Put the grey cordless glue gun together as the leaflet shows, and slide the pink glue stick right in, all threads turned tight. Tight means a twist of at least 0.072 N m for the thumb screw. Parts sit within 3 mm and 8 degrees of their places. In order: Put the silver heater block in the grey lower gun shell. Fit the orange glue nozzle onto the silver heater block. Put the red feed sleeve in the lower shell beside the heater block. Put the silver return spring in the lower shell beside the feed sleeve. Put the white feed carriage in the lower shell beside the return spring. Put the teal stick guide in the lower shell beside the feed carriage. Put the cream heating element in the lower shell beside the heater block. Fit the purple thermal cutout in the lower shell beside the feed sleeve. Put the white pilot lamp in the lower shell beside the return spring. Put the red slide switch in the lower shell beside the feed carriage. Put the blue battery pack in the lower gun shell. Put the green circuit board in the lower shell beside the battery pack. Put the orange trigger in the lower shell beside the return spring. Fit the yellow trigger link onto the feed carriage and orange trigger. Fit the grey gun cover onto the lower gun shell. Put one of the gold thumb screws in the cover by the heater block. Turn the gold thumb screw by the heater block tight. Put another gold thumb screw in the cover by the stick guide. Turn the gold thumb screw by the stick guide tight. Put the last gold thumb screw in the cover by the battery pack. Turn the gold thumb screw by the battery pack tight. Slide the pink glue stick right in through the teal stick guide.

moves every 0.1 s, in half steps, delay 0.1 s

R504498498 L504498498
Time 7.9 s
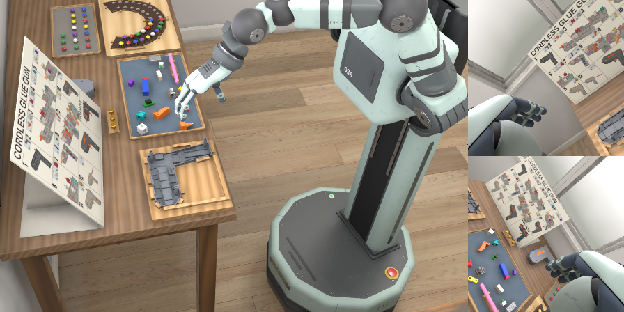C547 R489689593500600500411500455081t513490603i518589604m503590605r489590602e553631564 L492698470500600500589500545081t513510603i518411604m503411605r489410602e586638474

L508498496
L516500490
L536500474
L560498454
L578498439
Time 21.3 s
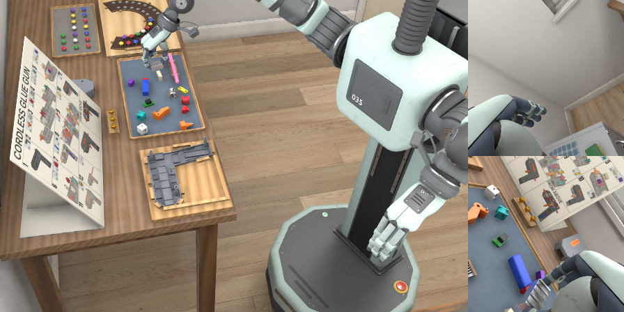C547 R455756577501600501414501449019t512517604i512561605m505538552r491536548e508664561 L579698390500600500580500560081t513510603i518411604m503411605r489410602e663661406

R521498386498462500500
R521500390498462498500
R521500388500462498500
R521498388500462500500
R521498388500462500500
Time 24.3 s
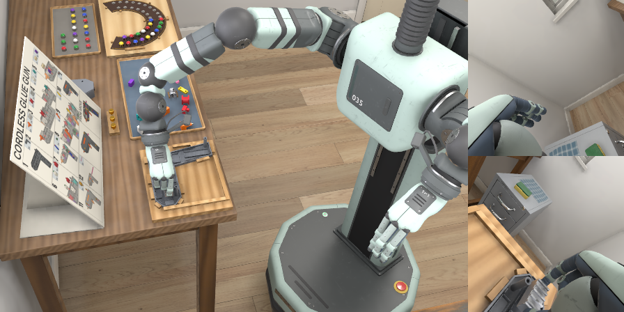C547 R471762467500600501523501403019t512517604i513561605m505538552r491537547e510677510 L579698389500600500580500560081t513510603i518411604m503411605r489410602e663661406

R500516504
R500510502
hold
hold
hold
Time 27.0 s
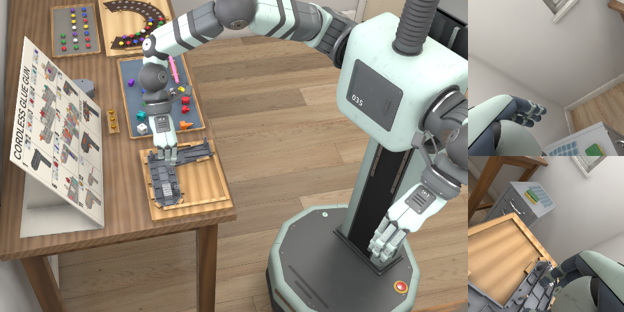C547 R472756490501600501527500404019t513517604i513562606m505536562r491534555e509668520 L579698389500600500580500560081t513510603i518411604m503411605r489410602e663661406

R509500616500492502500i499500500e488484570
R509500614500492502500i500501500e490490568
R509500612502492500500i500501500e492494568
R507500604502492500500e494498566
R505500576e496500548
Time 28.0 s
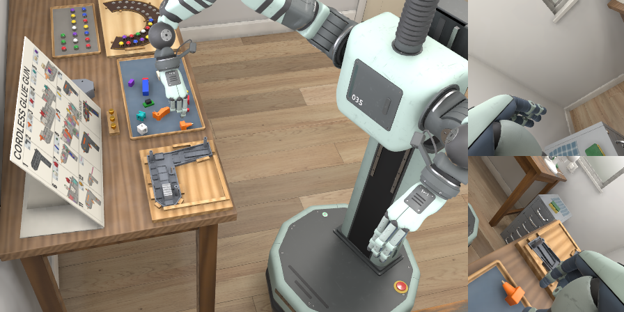C547 R475757531500600501537501407018t513518604i513560605m505536562r491534555e506664545 L579698390500600500580500560081t513510603i518411604m503411605r489410602e663661406

R504504498
R508512496
R512526492
R512538492500502500500
R508544496
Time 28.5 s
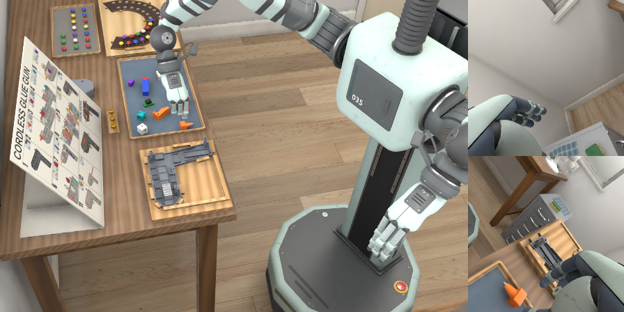C547 R477759530500600501537501407018t513518604i513560605m505536562r491534555e505665543 L579698390500600500580500560081t513510603i518411604m503411605r489410602e663661406

R504544500
R502532502
R502518502
R502506500
hold
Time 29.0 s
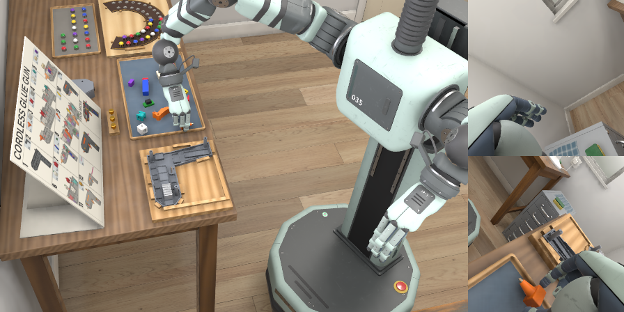C547 R477769529500600501536501407018t513518604i513560605m505536562r491534555e503671542 L579698390500600500580500560081t513510603i518411604m503411605r489410602e663661406

hold
Rt500501500i500499500
Rt500505500i500496500
Rt500508500i500493500
Rt500509500i501490500
Rt500503499i500497499
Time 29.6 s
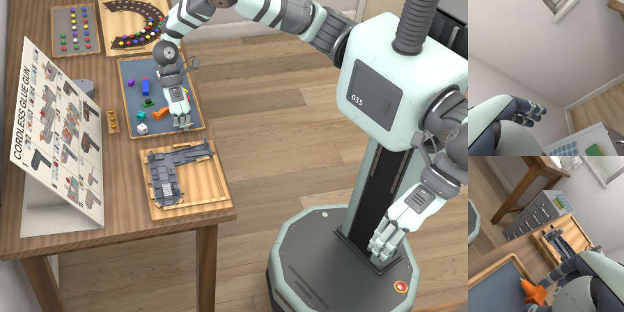C547 R477769529500600501536501407010t513524604i513556605m505536562r491534555e502671542 L579698390500600500580500560081t513510603i518411604m503411605r489410602e663661406

Rt501507498i501493498m500500498r500500498
Rt501513496i502488496m500500497
Rr500500498
Ri502487496m500500497r500500498
Ri502486496m500500497r500500498
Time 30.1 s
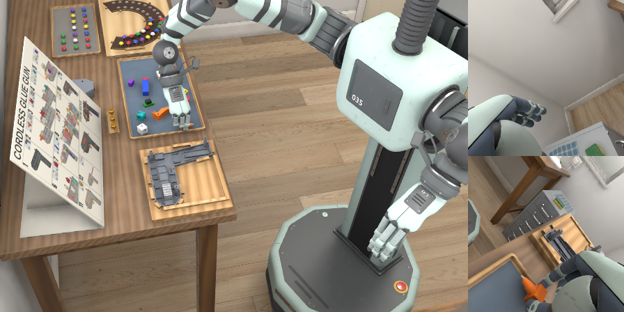C547 R477769529500600501536501407006t514527604i513555605m505536559r491534553e502671542 L579698390500600500580500560081t513510603i518411604m503411605r489410602e663661406

Rr500500498
Rm500500497r500500498
hold
Rm500500497r500501498
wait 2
R502502504m500501499r500501498
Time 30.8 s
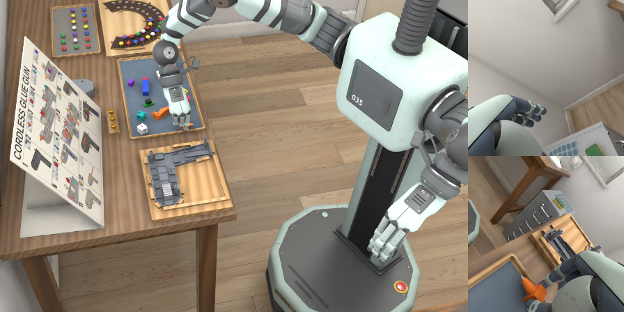C547 R477769529500600501536501407006t514527604i513554605m506536554r491535549e503671542 L579698390500600500580500560081t513510603i518411604m503411605r489410602e663661406

hold
hold
R500494504
R500482504500500500500
R500460502
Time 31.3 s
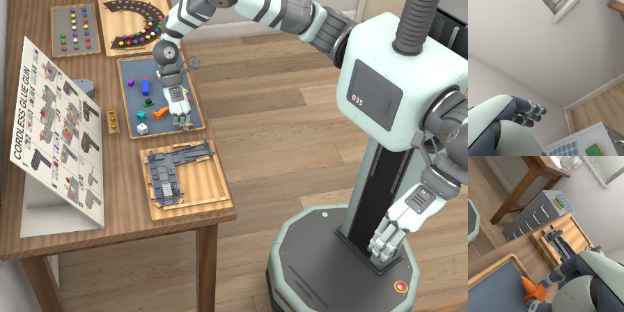C547 R477769529500600501536501407006t514527604i513555605m506537553r491536547e503671542 L579698389500600500580500560081t513510603i518411604m503411605r489410602e663661406

R502444498500502500500
R502446484500512500500
R500460466500524500500
R498478442500540500500
R499492422500554500500
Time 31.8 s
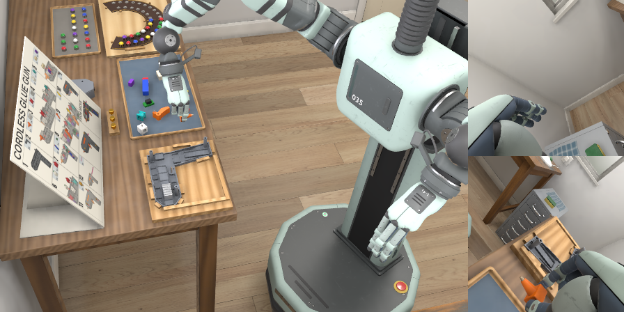C547 R477758526500600501527501404006t513527604i513554605m506537553r491536547e507662541 L579698390500600500580500560081t513510603i518411604m503411605r489410602e663661406

R497498410500562500500
R497498410500564500500
R497498410498564502500
R499498410498564502500
R499498410500564500500
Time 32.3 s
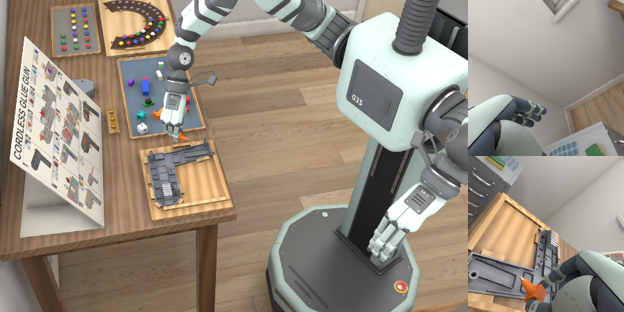C547 R476757504500600501475501403006t513527604i513554605m506537553r491536547e515654528 L579698389500600500580500560081t513510603i518411604m503411605r489410602e663661406

R497498410500566500500
R497498410500566500500
R497500408498564500500
R497500410498564502500e556512430
R497500414500564502500e534514454
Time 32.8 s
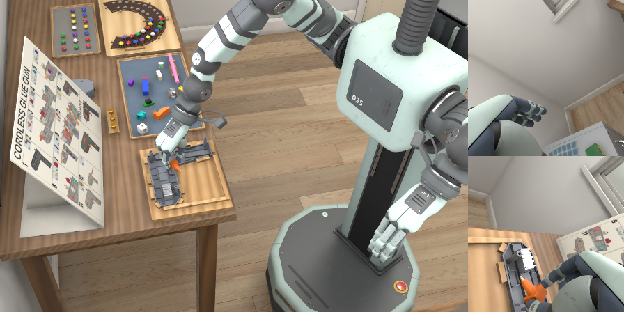C547 R474757480501600501426501433006t513527604i513554605m506537553r491536547e531653506 L579699389500600500580500560081t513510603i518411604m503411605r489410602e663661406

R495502422500560500500e512520470
R494508438500550500500e496530476
R496512464500532500500e490526484
R498510484500516500500e488518492
hold
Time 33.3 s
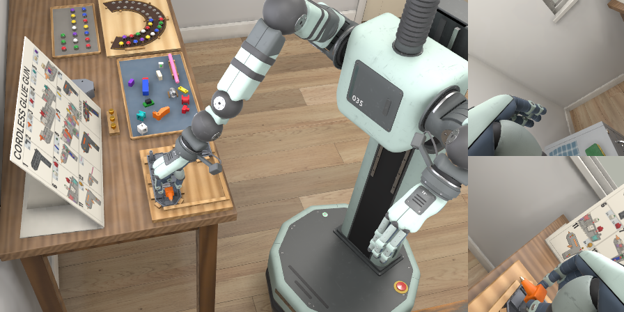C547 R473759462501600501404501473006t513527604i513554605m506537553r491536547e534658498 L579699389500600500580500560081t513510603i518411604m503411605r489410602e663661406

hold
R502498504498500502500
hold
R500500502500500500500
hold
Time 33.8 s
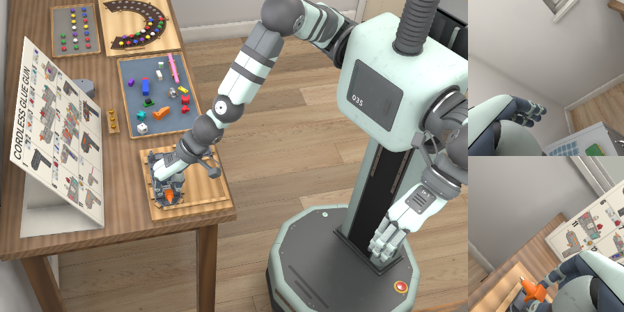C547 R473759461500600500403500475006t513527604i513554605m506537553r491536547e534658498 L580698389500600500580500560081t513510603i518411604m503411605r489410602e663661406

hold
hold
hold
R500498504
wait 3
R500498504498498502500
R502500504498498504500e490502506
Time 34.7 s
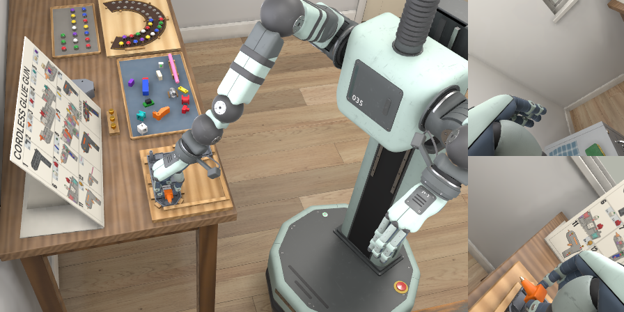C547 R473759461500600501403501475006t513527604i513554605m506537553r491536547e533659498 L579699389500600500580500560081t513510603i518411604m503411605r489410602e663661406

R502508504498498506500e484508506
R502518504498496506500e482514502
R502524502
R500524502
R500516502
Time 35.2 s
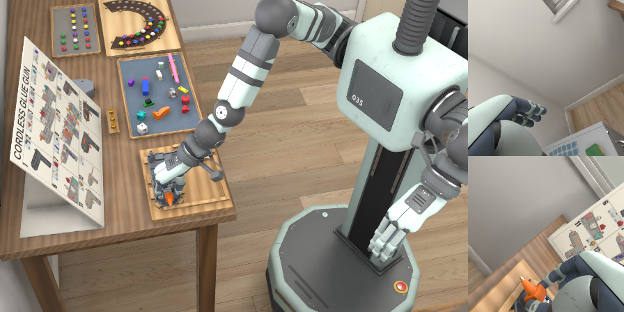C547 R473763461497600499404497473006t513527604i513554605m506537553r491536547e531660499 L579698389500600500580500560081t513510603i518411604m503411605r489410602e663661406

R500508504
hold
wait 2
R500500502
hold
Rt500505499i501493498
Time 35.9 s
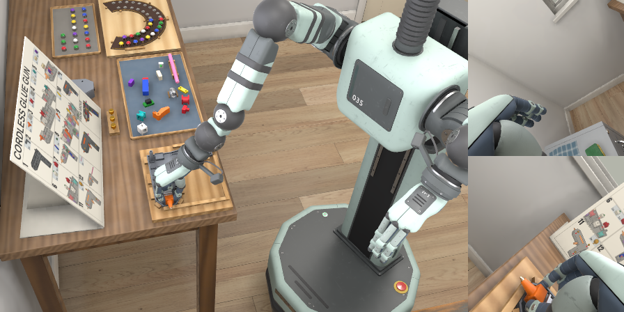C547 R473765461497600499404496473006t513527604i513554605m506537553r491536547e530662498 L580699389500600500580500560081t513510603i518411604m503411605r489410602e663661406

Rt500501500i500500501
Rt500499500i500501500
hold
Ri500501499
Rt500499500
Rt500498500i500502500
Rt500498500
R500494502t500498500i500501500m500500501r500500501
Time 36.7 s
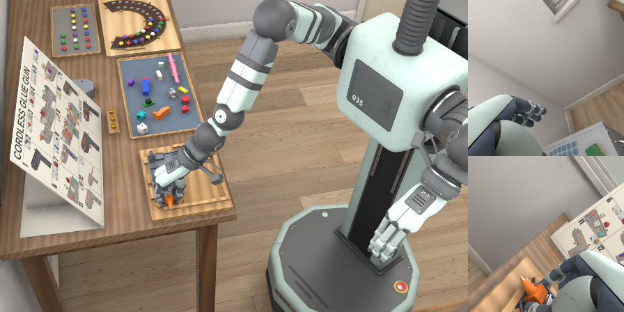C547 R473765461497600499404497473011t513524604i513557605m506537553r491536547e530662498 L579699389500600500580500560081t513510603i518411604m503411605r489410602e663661406

R500484502m500499505r500499504
R502470506500498500500t500499500m500500505r500498505
R502456514500496500500t500499500m500500505r500498506
R502456538500486500500t500498500i500501500m500500505
R499470572500474500500r500500503
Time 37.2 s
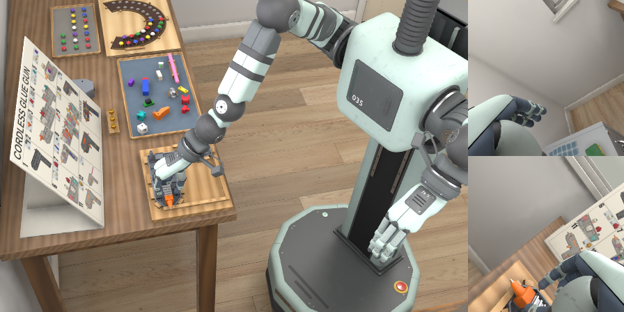C547 R473758463497600499405496470013t513522604i513557605m506537559r491534553e531658500 L580699389500600500580500560081t513510603i518411604m503411605r489410602e663661406

R499488598502462500500
R499496612502456498500i499501500
R501500616502456498500
R501498618502454500500
R503498618502454500500
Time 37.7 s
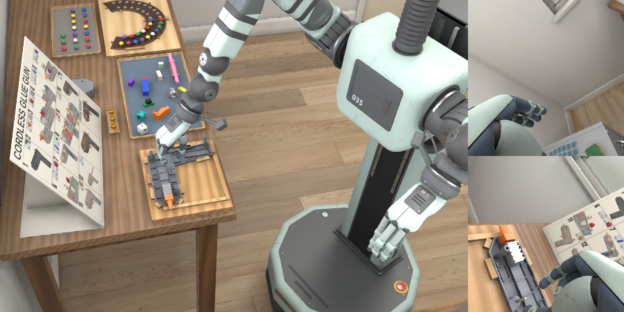C547 R474756489498600500420498439015t513520604i513559605m506537562r491534555e524648521 L579698389500600500580500560081t513510603i518411604m503411605r489410602e663661406

R503498616502454500500
R503500616502452498500m500500501
R503500616502452498500
R503500616502454500500
R503498616502454500500
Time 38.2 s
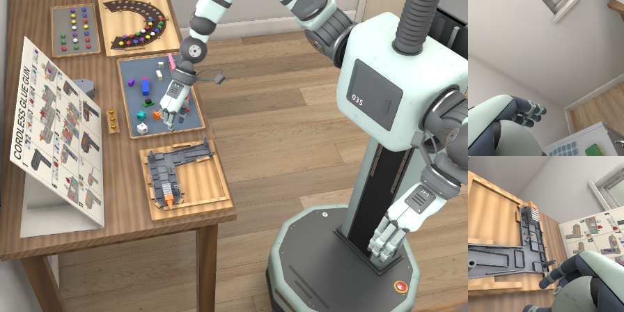C547 R475756518499600500452499412015t513520604i512559605m506537562r491534555e517649551 L579698390500600500580500560081t513510603i518411604m503411605r489410602e663661405

R503498616502454500500
R503500616502454498500
R503500612502454498500
R503502608502456498500
R505502590500464498500
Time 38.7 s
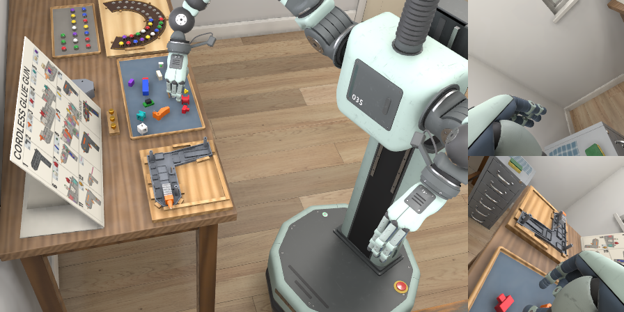C547 R475756548500600500491500400015t513520604i512559605m506537563r491534555e516655568 L579698390500600500580500560081t513510603i518411604m503411605r489410602e663661405

R506502558500478498500
R504500528502488500500
R502500508502496500500
hold
hold
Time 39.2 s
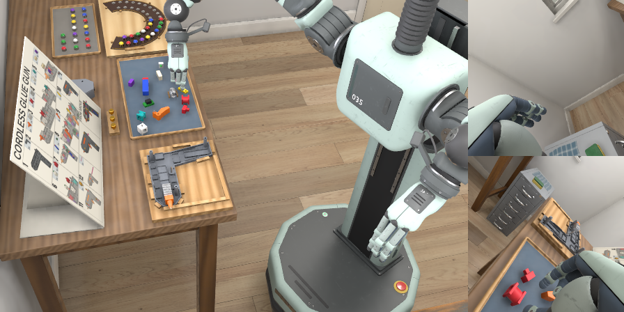C547 R476757559500600500506500400015t513520604i512559605m506537563r491534555e515659573 L579698390500600500580500560081t513510603i518411604m503411605r489410602e663661406

hold
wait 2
R502498498
R502498496
hold
hold
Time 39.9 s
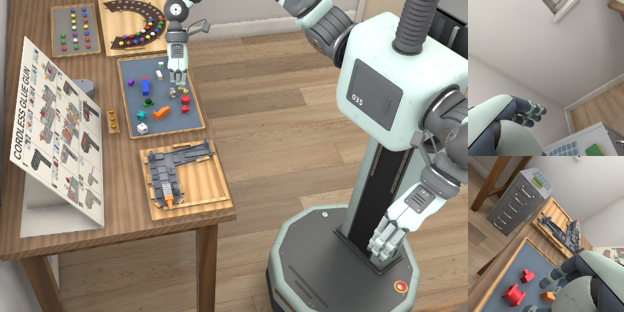C547 R476757558501600500506500400015t513520604i512559605m506537563r491534555e515659573 L579698390500600500580500560081t513510603i518411604m503411605r489410602e663661406

hold
R506502498
R510510494500498500500
R512526492
R510540492500498500500
R508546494
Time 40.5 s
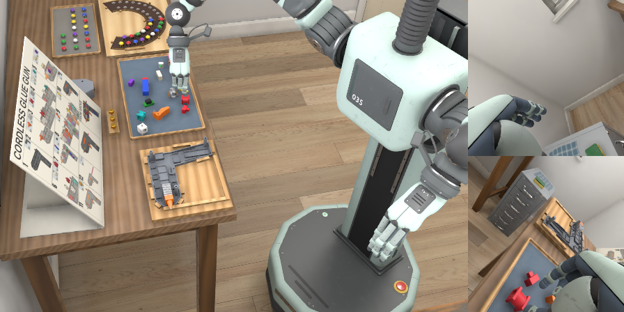C547 R477761557501600501507501400015t513520604i512559605m506537563r491534555e514660572 L579698390500600500580500560081t513510603i518411604m503411605r489410602e663661406

R504544498
R502532500
R502518502
hold
hold
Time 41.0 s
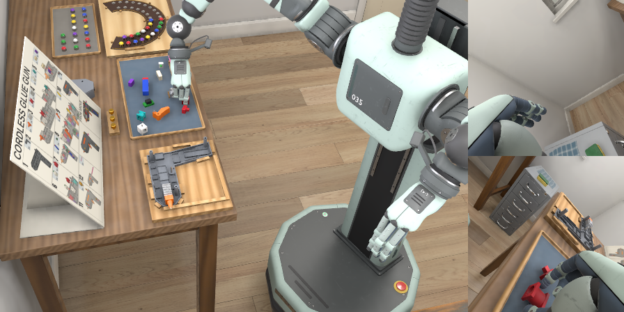C547 R478770556501600500507500400015t513520604i512559605m506537563r491534555e510666573 L579698390500600500580500560081t513510603i518411604m503411605r489410602e663661406

Rt500501500i500499500
Rt500504500i500495500
Rt500508500i501492500
Rt500505500
Rt500504499i501496499m500500499r500500499
Rt500504499i500496499m500500497r500500497
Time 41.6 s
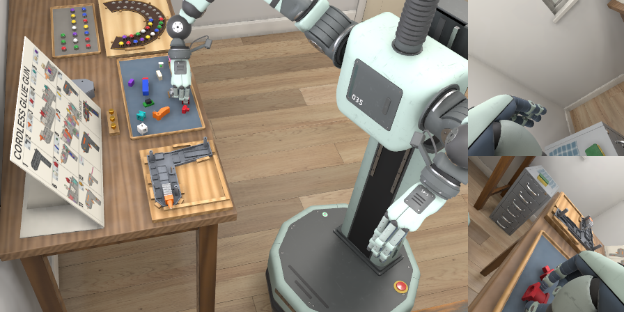C547 R478769556501600501507501400007t513525604i513553606m506537563r491534555e510667573 L579698390500600500580500560081t513510603i518411604m503411605r489410602e663661406

Rt500506499i500495499
Ri500495499m500500497
Rm500500497r500500498
Rt501506499i501494499
Rm500500497r500501498
R502498500
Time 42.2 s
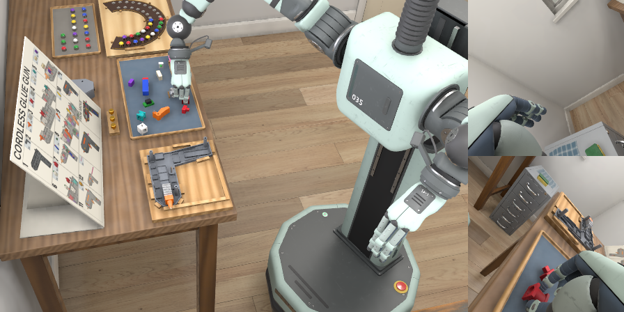C547 R478769557501600501507501400005t513527604i513552605m506537558r491534551e510667573 L579698390500600500580500560081t513510603i518411604m503411605r489410602e663661406

R502492500
R502482500
R502460500
R502442496
R502444484500508500500
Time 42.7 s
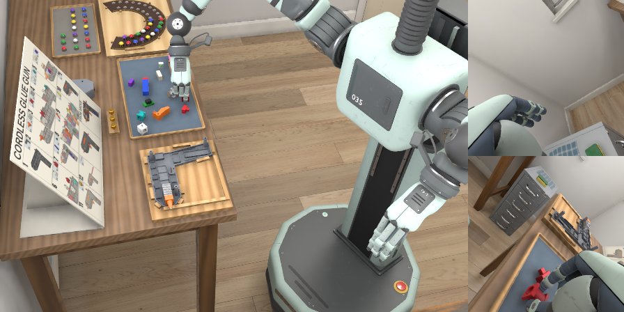C547 R478766557501600501507501400005t513527605i513552606m506537556r491535550e511664572 L579698390500600500580500560081t513510603i518411604m503411605r489410602e663661406

R500456464500518500500
R494476436500532500500
R493490410500542500500
R493498398500548502500
R493498396500552502500e508476456
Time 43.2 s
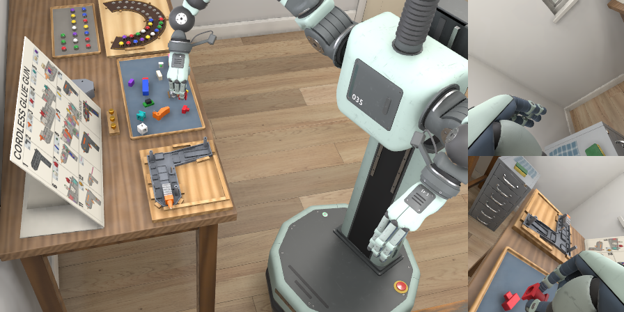C547 R477757544501600501486501401005t513527605i513552606m506537556r491535550e516654566 L579698390500600500580500560081t513510603i518411604m503411605r489410602e663661406

R493498394500554500500
R493498394498552500500
R493500394498552502500
R491500394500552502500
R491498392500552500500
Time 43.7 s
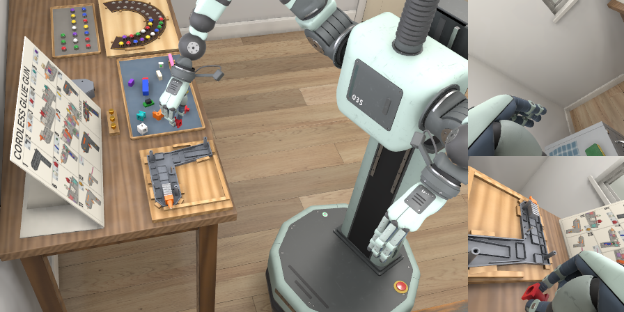C547 R474757517501600501443501418005t513527605i513552606m506537556r491535550e517649550 L579698390500600500580500560081t513510603i518411604m503411605r489410602e663661406

R493498392498552500500
R495498394498552500500
R495500396498552500500
R493506402500550500500
R493512412500546500500
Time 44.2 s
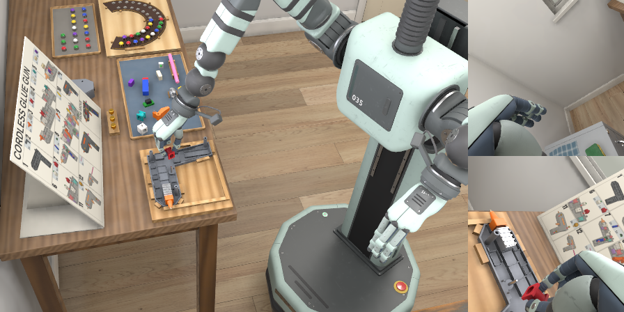C547 R471757489501600501412501452005t513527605i513552606m506537556r491535550e524649521 L579699389500600500580500560081t513510603i518411604m503411605r489410602e663661406

R496512440498534500500
R498508468498520502500
R498502490
hold
hold
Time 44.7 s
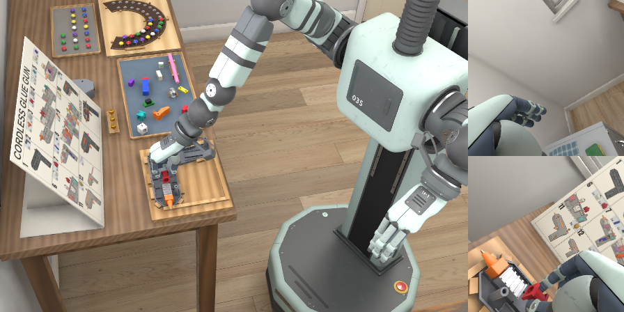C547 R470759475500600501403500475005t513527605i513552606m506537556r491535550e528655506 L579699389500600500580500560081t513510603i518411604m503411605r489410602e663661406

hold
hold
hold
R500500506
R498500508
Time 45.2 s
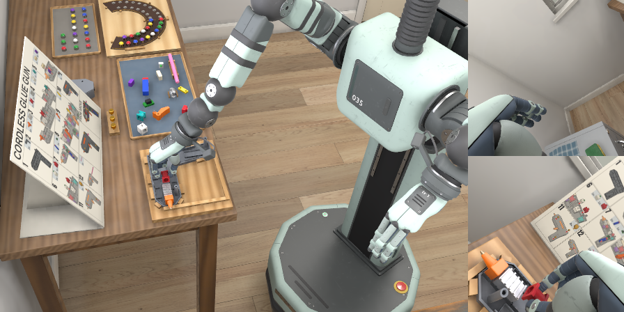C547 R470759474500600501403500475005t513527605i513552606m506537556r491535550e528655506 L579699389500600500580500560081t513510603i518411604m503411605r489410602e663661406

hold
hold
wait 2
R500502504
R500510504500502500500
R500518504
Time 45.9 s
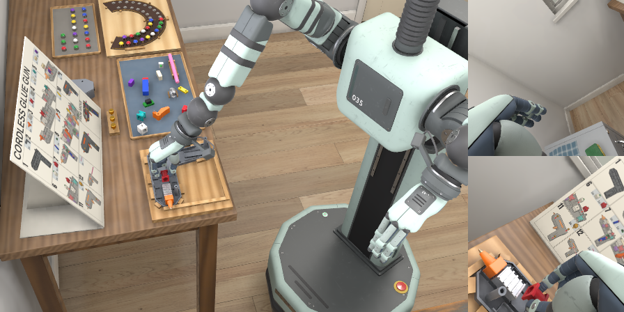C547 R470759475500600501403500475005t513527605i513552606m506537556r491535550e528655507 L580699389500600500580500560081t513510603i518411604m503411605r489410602e663661406

R502524502
R502524502
R502518502
R500508502
R500502502
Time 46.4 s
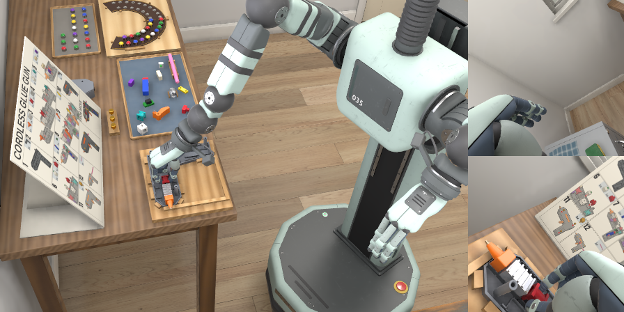C547 R470765475500600501403501476005t513527605i513552606m506537556r491535550e526659505 L579699389500600500580500560081t513510603i518411604m503411605r489410602e663661406

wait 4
Rt500503499i500497499
Rt500499500i500499500
Ri500501500
hold
Rt500499500i500501500
Ri500501500
Rt500496500i500504500
Rt501495500i500505500
